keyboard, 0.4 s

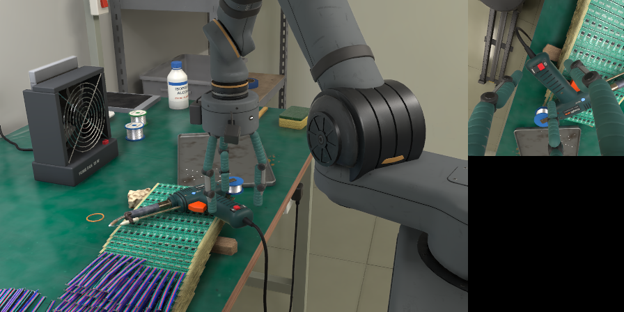R -9 463 882, 0 100 -1, -71 0 -71, 84. Base. Camera 555, 0 40 92, 100 1 0

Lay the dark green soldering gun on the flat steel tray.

> f25 x12
